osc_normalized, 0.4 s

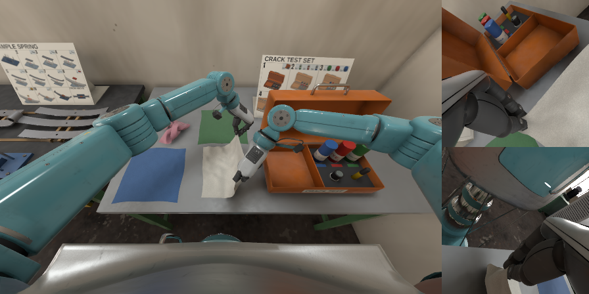R 327 -73 943, 0 14 -99, -74 66 9, 0, tips 11 41 124, 19 48 125, 4 51 126. L 525 -73 943, 0 14 -99, 0 99 14, 0, tips 14 -42 125, 21 -50 125, 5 -47 125. Base. Head 0 54. Camera 126 0 1399, 58 0 -81, 0 -100 0

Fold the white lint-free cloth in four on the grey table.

[0.000, 0.000, 0.000, 0.000, 0.000, 0.000, 1.00, 0.000, 0.000, 0.000, 0.000, 0.000, 0.000, 0.000, 0.000, 0.000, -0.001, -0.001, -0.004, 0.003, 0.004, 0.000, 1.00, 0.000, 0.000, 0.000, 0.000, 0.000, 0.000, 0.000, 0.000, 0.000, 0.000, 0.000, 0.000, 0.000, 0.000]
